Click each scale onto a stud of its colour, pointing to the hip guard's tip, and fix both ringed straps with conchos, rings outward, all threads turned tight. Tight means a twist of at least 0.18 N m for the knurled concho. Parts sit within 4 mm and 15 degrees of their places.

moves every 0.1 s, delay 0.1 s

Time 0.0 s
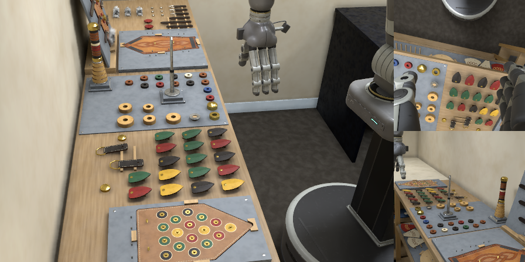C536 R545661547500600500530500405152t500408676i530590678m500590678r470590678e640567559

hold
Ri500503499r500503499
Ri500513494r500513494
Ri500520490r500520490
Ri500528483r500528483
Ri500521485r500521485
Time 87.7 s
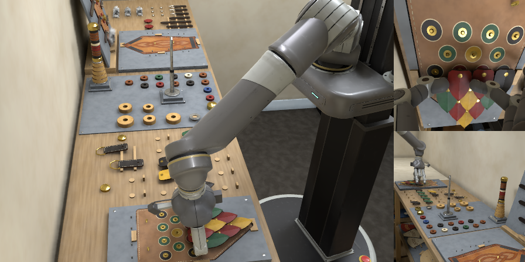C536 R502709427508599514485487598034t500470658i530616664m500528660r470616664e566586461

Rt500498500m500502500
Rt500497500m500503500
hold
Ri500504497r500504497
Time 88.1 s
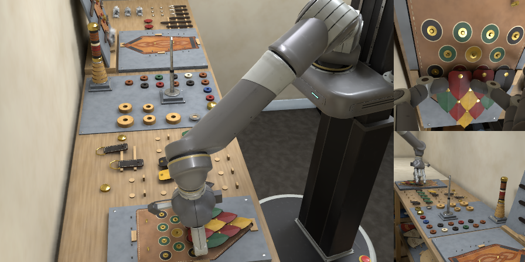C536 R502709427508599514485487598037t500469657i530616664m500529660r470616664e566586461

Ri500506495r500506495
Ri500507495r500506495
R500498501i500505496r500505496
R500494501r500503497
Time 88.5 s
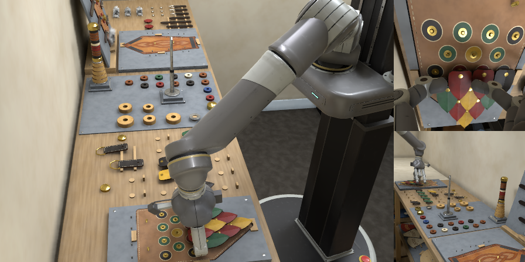C536 R502709427508599514485487598040t500468657i530622659m500531660r470622660e566585461

R495492508500500499500i500501499
R485495521500500496500r500503497
R483500523500501495500
R490506513i500501499
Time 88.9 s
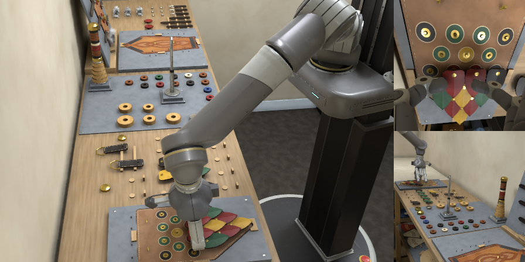C536 R498707433511598514485488598040t500467658i530624658m500531660r470621660e561584464

R499511502500500499500
R501513499r500504496
R501516500t500498502
R501519502t500496504
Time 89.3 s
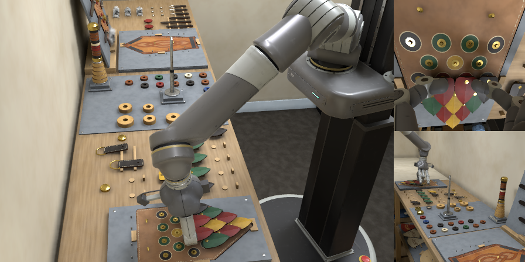C536 R497710434513598513485490598037t500471654i530625657m500531660r470622660e559586464

R501520503t500495506
Rt500494507
Rt500492509
hold
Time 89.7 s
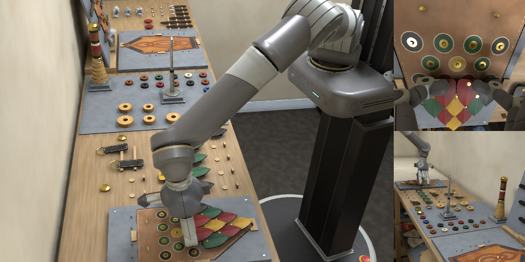C536 R497710433513599511484491598037t500472652i530625657m500531659r470622660e559586464

Rt500490511
R500511504m500499502
R500498504t500488512
R501488507t500487512
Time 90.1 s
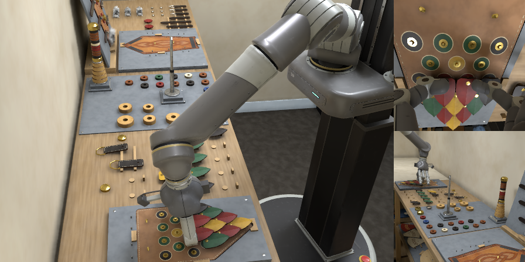C536 R497709434513598511485491598039t500469657i530625657m500531661r470622660e559585465

R504483512502500500500m500500499
R506484523500500500500t500495503m500500499
R507490537499500499500t500505495
R508496545499500499500t500507493
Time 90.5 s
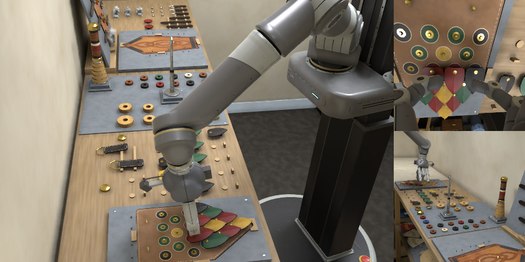C536 R499703444514598511484491598047t500461664i530625657m500530660r470622660e561575469

R509499546499501499500t500506494
R509500546498501500500
R508500545498500500500
R507500540499500499500t500501499
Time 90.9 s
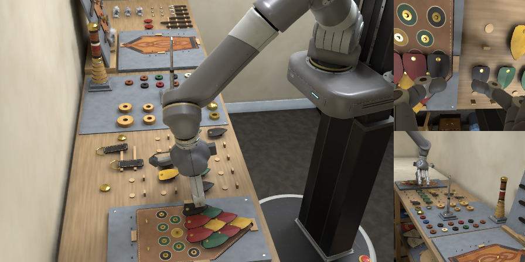C536 R503703465514599508485494599041t500466658i530625657m500530660r470622660e561565477

R506502531499500499500
R504503519
R502501508
hold
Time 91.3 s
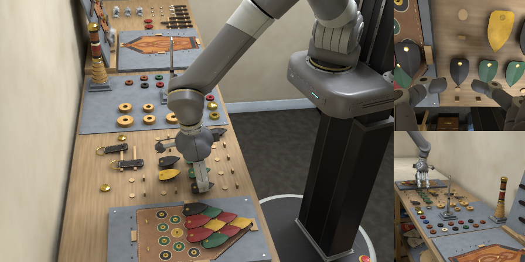C536 R505704474515599506485496599040t500467658i530625657m500531660r470622660e559562481

hold
hold
R500511501
R500520500
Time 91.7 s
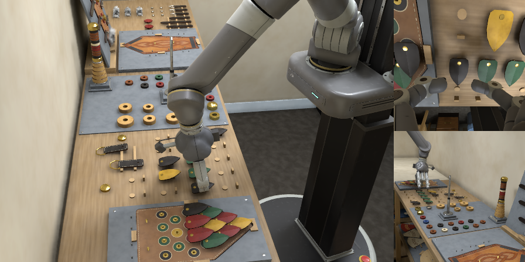C536 R505705474515599507485495599040t500467658i530625657m500531660r470622660e558563480

R500521500
R500515500
R501510500
R500506500
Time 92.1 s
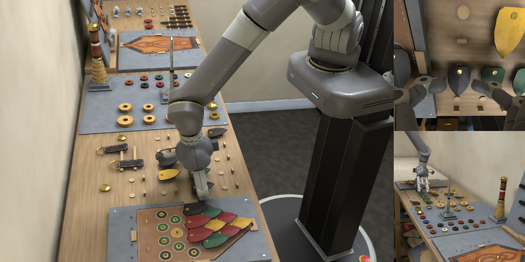C536 R505712474515599507485495599040t500467658i530625657m500531660r470622660e556567478

hold
hold
Rt500504500m500496500r500503497
Rt500505500m500495500
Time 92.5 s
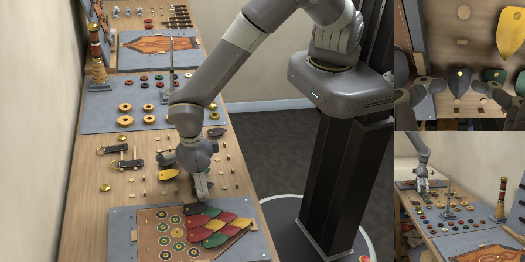C536 R505713474515599507485496599039t500468658i530625657m500530660r470622660e555567478

Rm500495500
Rt500504500m500495500
Rt500500499i500499501m500498499r500503497
Ri500496504r500501499
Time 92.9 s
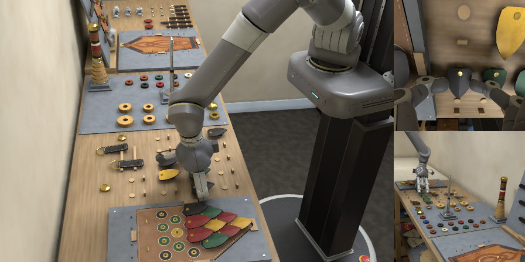C536 R505713474515599507485496599034t500470658i530625657m500527661r470621661e555567478

Rt500500499i500494505
R500500500r500500499
R500499500
R500497500t500501500i500497502m500498499r500501499
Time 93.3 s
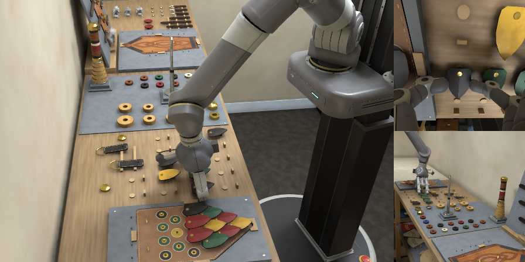C536 R505713474515599507485495599034t500469657i530619662m500527660r470617664e555567478

R500494499
R500483494
R500473486
R500478469
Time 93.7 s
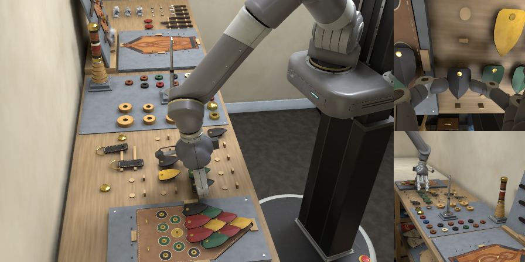C536 R505706471515599507485496599034t500469658i530616664m500527660r470616665e559564479

R500489454502500500500
R500497446503500500500
R501500445502500500500
R501501446502500500500
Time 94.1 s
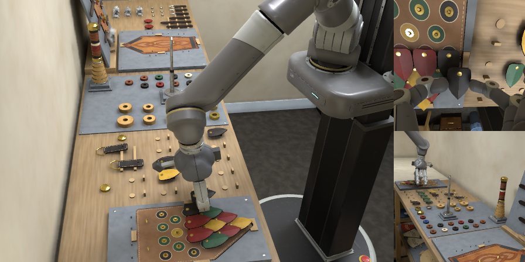C536 R505703449515598510485492599034t500469658i530616664m500527660r470616665e564570471

R500501446502499500500
R500501445502499500500
R500500447502500501500
R500501457501500501500
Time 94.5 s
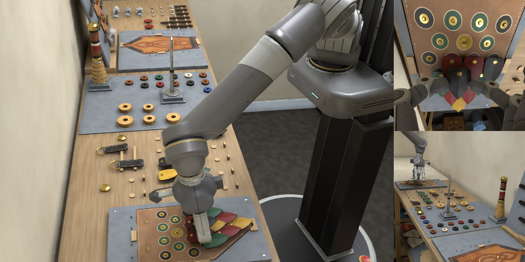C536 R505703425514598514485488598034t500469658i530616664m500527660r470616665e565583462

R500502468501500500500
R500502483
hold
hold
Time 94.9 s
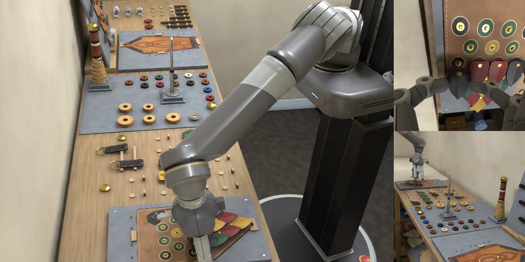C536 R505704416514598516485486598034t500469658i530616664m500527660r470616665e564590460

hold
R499505500499499501500
R498510500
R499511501
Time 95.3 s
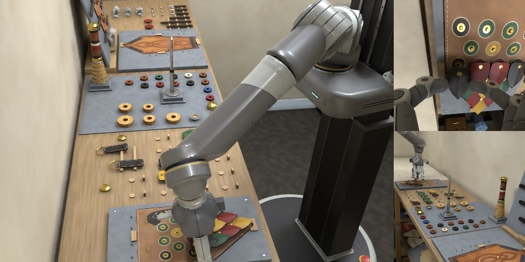C536 R505706416513598515484487598034t500469658i530616664m500527660r470616665e564591459

R499510501
R500507501
R500504500
R500501500
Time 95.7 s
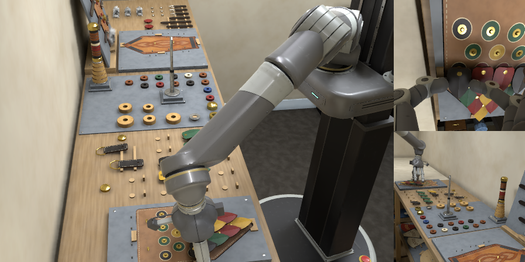C536 R504709417513598515484487598034t500469658i530616664m500527660r470616665e563593459

Ri500499501m500498500
hold
hold
Rm500499500r500502498
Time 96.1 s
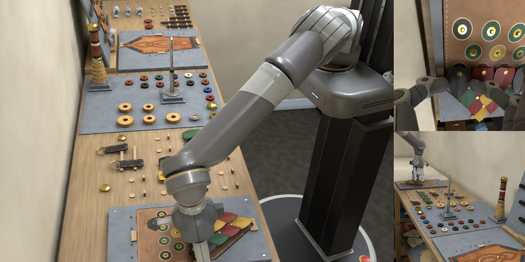C536 R504709417513598515484487598034t500469658i530615664m500527660r470616665e563593459

Rt500499500i500501499m500500499r500501500
Rt500498500m500502500
Rt500497500m500503500r500501499
Rt500498500i500503498m500504500r500503497
Ri500505496r500506495
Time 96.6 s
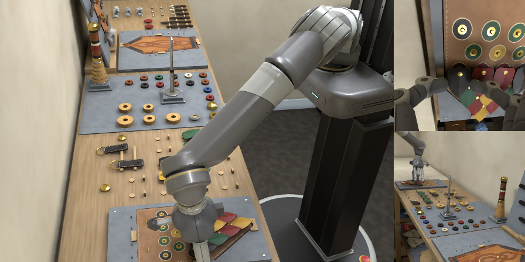C536 R504709417513598515484487598038t500468658i530616664m500528660r470615665e563593459

Ri500506495r500507494
Ri500505496r500506495
R500498500i500504497r500504497
R500494500r500503498
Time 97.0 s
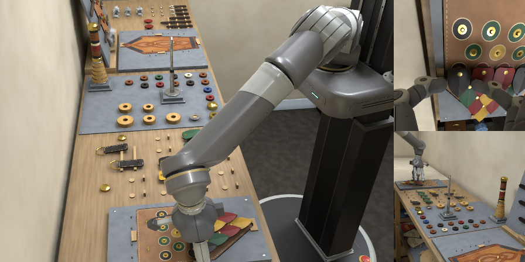C536 R504709417513598515484487598040t500467658i530623658m500531660r470622659e563592459

R494492508
R483495521499500500500
R481502523
R489507512r500501499
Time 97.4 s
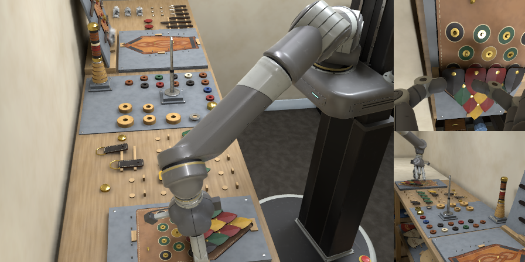C536 R500707422513598514484488598041t500467658i530625657m500531660r470624658e560590461

R498511502
R501513499
R501516501t500499502
R500519502t500497504r500502498
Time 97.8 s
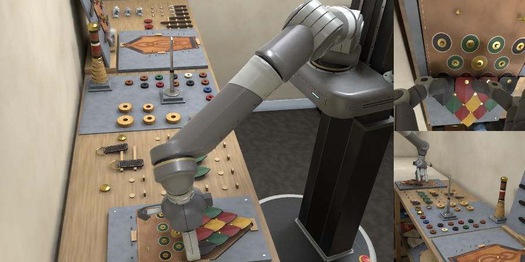C536 R498709423513598513484490598038t500470654i530625657m500531660r470623658e559591461

R500520503
Rt500494507
Rt500493508m500499501
Rt500493509
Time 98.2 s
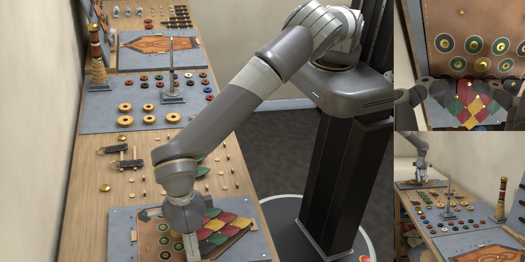C536 R498710422513599511484491598037t500471652i530625657m500531659r470623659e559591462

Rt500492510
R501517504t500491511
R501508504t500490511
R501495505t500488511m500499501
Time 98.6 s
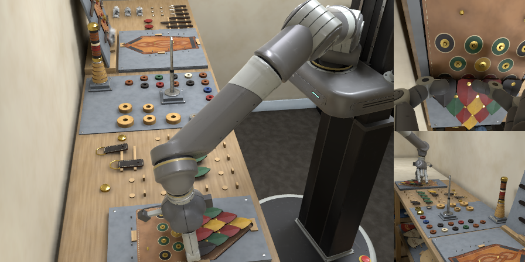C536 R498710423513599511484492598037t500471654i530625657m500531660r470623659e559590462

R502487510t500488510e508492499
R503483517502501500500
R502485530t500499500
R500491543499500499500t500506495
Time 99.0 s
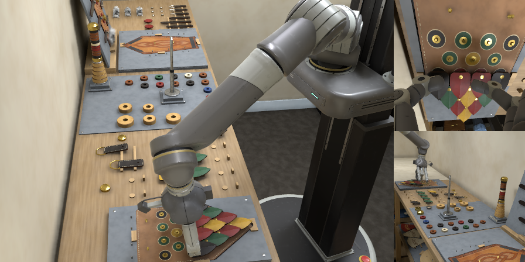C536 R499704429513598513485489598047t500460665i530625657m500530661r470623659e562583464

R500498550499500499500t500507494
R501500551499500500500t500505495
R503500550499500500500
R502499550
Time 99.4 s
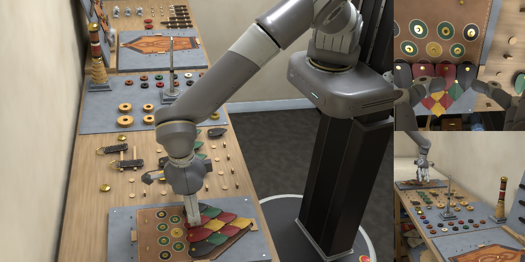C536 R499703450514599510485492598041t500466659i530625657m500530661r470623659e561571472

R501500551499501499500
R501500550
R501500550499500500500
R501500549499500500500
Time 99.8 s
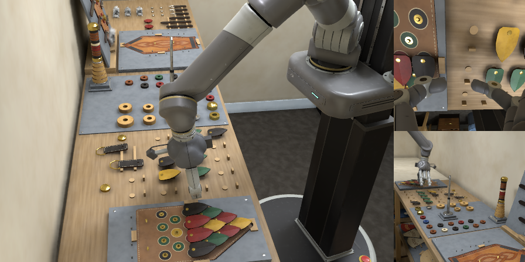C536 R500703472514599508485494599040t500467658i530625657m500530661r470623659e557563480

R501501542
R501503532500500499500
R501503519500500500500
hold
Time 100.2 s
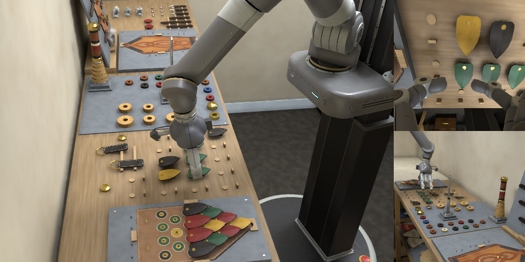C536 R500704489515599506485496599040t500467658i530625657m500530661r470623659e554560487

hold
hold
R500511500500500499500
R501520500
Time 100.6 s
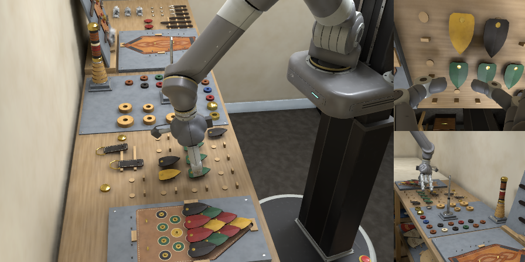C536 R500704489515599506485496599040t500467658i530625657m500530661r470623659e553561486

R500520500
R500515500
R500510500
R500506500
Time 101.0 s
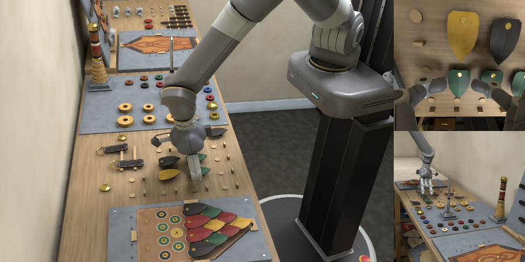C536 R501712489515599507485496599040t500467658i530625657m500530661r470623659e549566484

hold
R500501500
hold
R500500500
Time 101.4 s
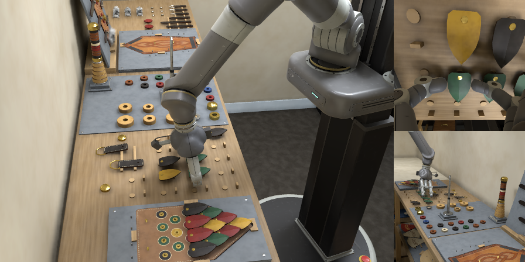C536 R501713489515599506485496599040t500467658i530625657m500530661r470623659e549566484

Rt500506500m500495500r500502498
Rt500507500
Rm500494500
Rt500500499m500498499
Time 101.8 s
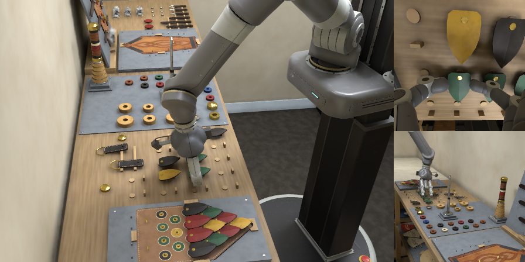C536 R501713489515599506485496599033t500471659i530625657m500528661r470622659e549566484

Ri500498501m500497498r500501499
Ri500497503r500499500
R500499500i500497503r500499501
R500497500i500494505
R500494500i500497502r500501499
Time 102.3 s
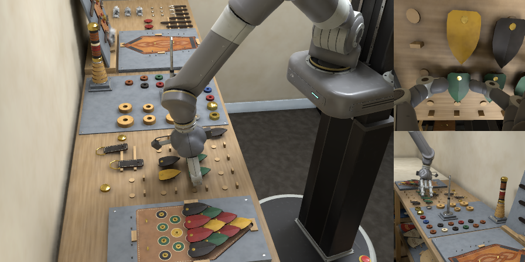C536 R501713489515599506485496599034t500469658i530622660m500526660r470619662e549566484

R499485497
R498476491
R495478477t500502500m500498500r500499501
R492485463r500497502
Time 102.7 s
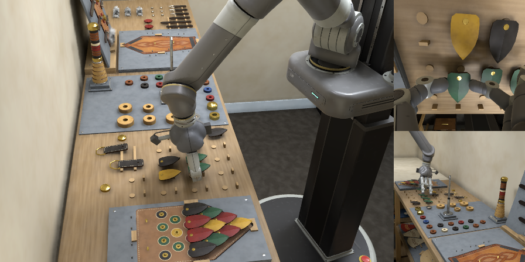C536 R500705486515599506485496599034t500469658i530614666m500526660r470619662e554562484

R490494456r500498501
R490499454
R491500454r500499501
R490500454
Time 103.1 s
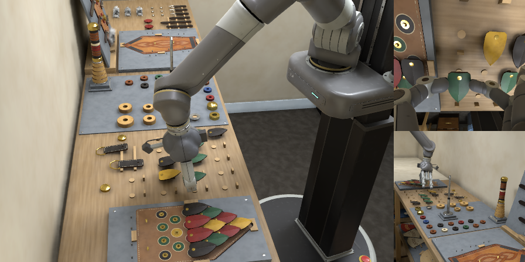C536 R496703467515599507485495599033t500470658i530614666m500527661r470617663e555568477

R490501454
R490501457499499500500
R492502465
R495504474
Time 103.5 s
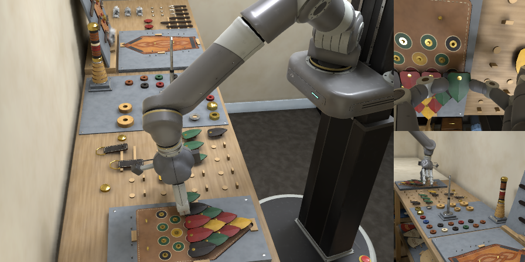C536 R491703448516599507484496599033t500470658i530614666m500527661r470616665e554577471

R497503486
R499501496500500501500
hold
hold
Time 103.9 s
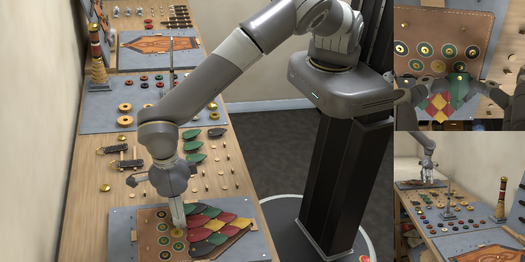C536 R490704442515599507484495599033t500470658i530614666m500527661r470616665e554579470

R499505501499500500500
R499510502
R500511502500501500500
R500509500
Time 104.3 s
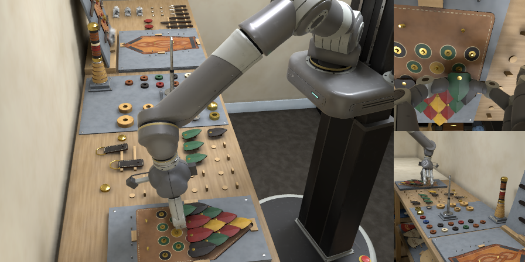C536 R490707443515599506485496599033t500470658i530614666m500527661r470616665e553581470

R500506500
R500504500
hold
hold
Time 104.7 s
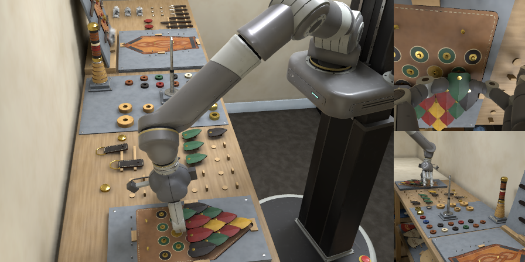C536 R490710443515599506485496599033t500470658i530614666m500527661r470616665e553582469

hold
Rt500501500i500503498m500499500
Rt500501500i500501500m500499500
Rt500498500m500502500
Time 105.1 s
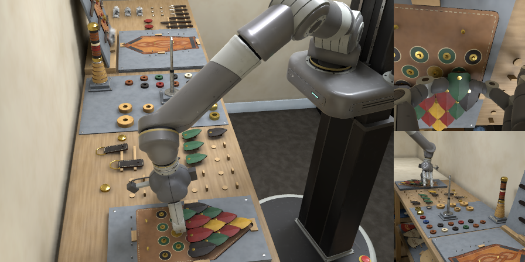C536 R490710443515599506485496599033t500470658i530615666m500527661r470616665e553582469

Rt500497500m500503500
Rt500496500m500504500
Rr500501500
Rt500499500i500505496r500505496
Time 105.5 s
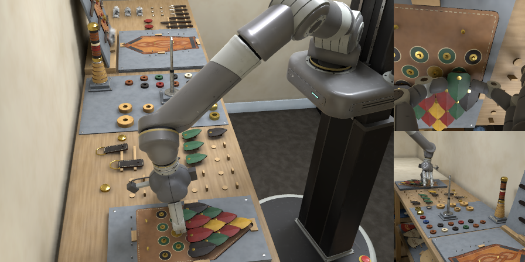C536 R490710443515599506485496599040t500467658i530614666m500530661r470616664e553582469

Ri500508494r500506495
R500498500i500508493m500500499
R500494500i500506495r500505496
R496492507502500500500r500505496
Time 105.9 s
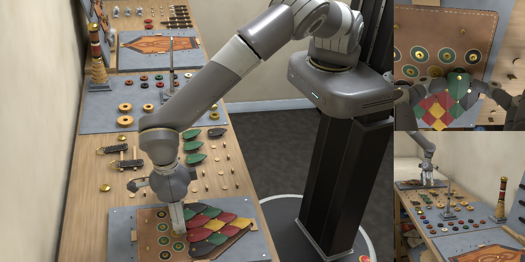C536 R490709443515599506485496599040t500467658i530622659m500530660r470620661e553582469

R489494520506500501500i500502498r500504496
R487500521507500501500
R493507511r500503497
R499511503r500505496
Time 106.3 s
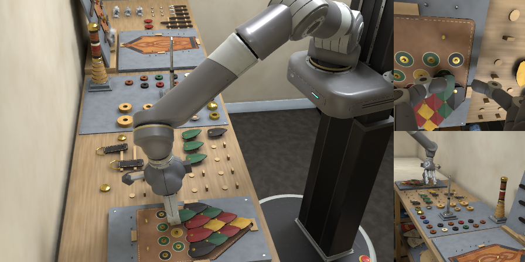C536 R486708450514598514485488598040t500467658i530624657m500530660r470621660e552584469

R500513501
R500517502r500503497
R500520503
R500519504
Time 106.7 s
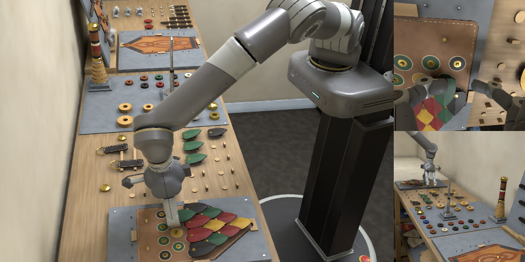C536 R486710448514598511485491598037t500470652i530624657m500530660r470625657e551585469

R500518505503500500500
Rt500495508
Rt500493510
Rt500492511
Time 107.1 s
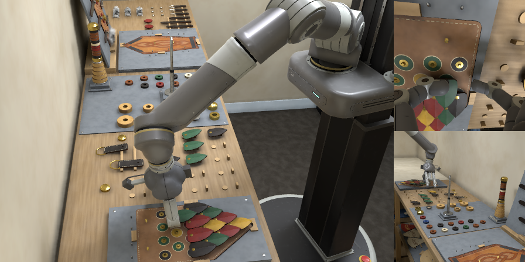C536 R486711448513599510484492598036t500471651i530624657m500530660r470625656e551584469

R500509506t500491512
R500496506t500490513
R499487511t500490512
R497482519502500500500t500492508
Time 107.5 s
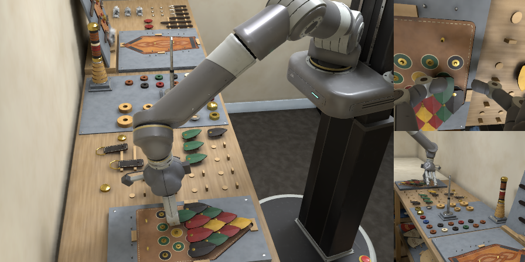C536 R486707451514598512485490598043t500464662i530624657m500530660r470625656e552582470

R494483532500500499500t500498502
R491491545498501499500t500505495
R489498553498501499500t500506493
R489500555498500499500t500505494
